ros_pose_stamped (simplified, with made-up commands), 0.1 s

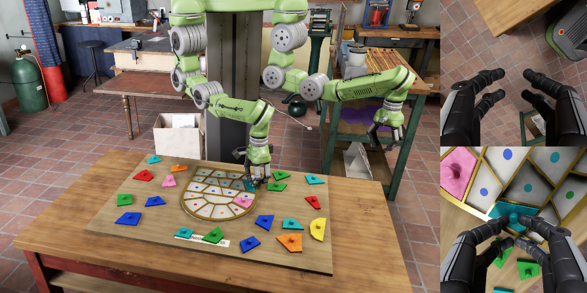R 469 10 40, 0 0 -100, -97 -24 0, 12, tips 18 -13 147, 18 15 147, -18 8 144, -18 -7 144. L 394 492 106, 0 -1 -100, -77 -64 1, 26, tips 18 21 147, 18 -21 147, -18 -21 147, -18 21 147. Base. Camera 1410 -205 716, -87 8 -49, 10 99 -1
right_pose: {position: {x: 0.4685, y: 0.0102, z: 0.0399}, orientation: {x: -0.787, y: 0.617, z: -0.001, w: 0.001}}
right_gripper: {position: 0.0117}
right_thumb: {thumb_x: 0.0184, thumb_y: -0.0130, thumb_z: 0.1467}
right_index: {index_x: 0.0184, index_y: 0.0147, index_z: 0.1465}
right_middle: {middle_x: -0.0184, middle_y: 0.0079, middle_z: 0.1438}
right_ring: {ring_x: -0.0184, ring_y: -0.0074, ring_z: 0.1439}
left_pose: {position: {x: 0.3935, y: 0.4921, z: 0.1062}, orientation: {x: 0.906, y: -0.423, z: 0.001, w: 0.003}}
left_gripper: {position: 0.0256}
left_thumb: {thumb_x: 0.0184, thumb_y: 0.0210, thumb_z: 0.1466}
left_index: {index_x: 0.0184, index_y: -0.0206, index_z: 0.1467}
left_middle: {middle_x: -0.0184, middle_y: -0.0206, middle_z: 0.1467}
left_ring: {ring_x: -0.0184, ring_y: 0.0206, ring_z: 0.1466}
base: {forward: 0.0000, left: 0.0000, turn_left: 0.000}

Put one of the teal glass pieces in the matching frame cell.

right_pose: {position: {x: 0.4677, y: 0.0100, z: 0.0413}, orientation: {x: -0.787, y: 0.617, z: -0.001, w: 0.001}}
right_gripper: {position: 0.0207}
right_thumb: {thumb_x: 0.0184, thumb_y: -0.0190, thumb_z: 0.1467}
right_index: {index_x: 0.0184, index_y: 0.0207, index_z: 0.1465}
right_middle: {middle_x: -0.0184, middle_y: 0.0139, middle_z: 0.1448}
right_ring: {ring_x: -0.0184, ring_y: -0.0134, ring_z: 0.1449}
left_pose: {position: {x: 0.3935, y: 0.4922, z: 0.1062}, orientation: {x: 0.906, y: -0.423, z: 0.000, w: 0.003}}
left_gripper: {position: 0.0259}
left_thumb: {thumb_x: 0.0184, thumb_y: 0.0208, thumb_z: 0.1471}
left_index: {index_x: 0.0184, index_y: -0.0210, index_z: 0.1468}
left_middle: {middle_x: -0.0184, middle_y: -0.0210, middle_z: 0.1468}
left_ring: {ring_x: -0.0184, ring_y: 0.0213, ring_z: 0.1467}
base: {forward: 0.0002, left: -0.0001, turn_left: 0.000}
